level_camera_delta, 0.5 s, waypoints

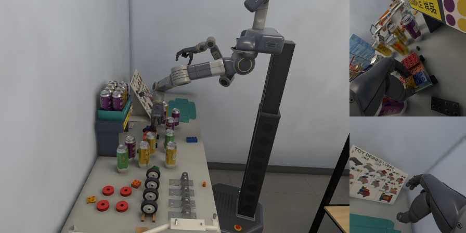R 80 374 1757, -35 93 11, -89 -37 26, 73, tips 15 2 124, 24 91 125, 7 91 126, -10 41 66, -22 39 59. L -80 666 1288, -1 100 0, -1 0 100, 25, tips 15 -25 124, 22 -65 126, 7 -66 125, -10 -43 56, -22 -42 51. Base. Camera 1568, 3 42 91, 100 -6 0

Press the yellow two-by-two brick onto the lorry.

R500500500500500500501t500500500i500500500m500501500r500500500l500500499 L500503500500500500485t505463485i498523491m499517493r500501500l500500500 B500500500
